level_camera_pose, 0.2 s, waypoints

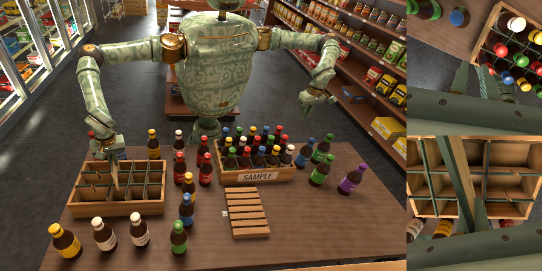R -309 680 579, 1 100 1, -95 1 -32, 4. L 506 587 833, 0 100 0, -94 0 -33, 20. Base. Camera 898, 4 66 75, 100 -6 0
R423670395501600501405501468004 L627647458500600500406500467020 B500500500

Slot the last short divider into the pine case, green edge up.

R409673395500600501402500480000
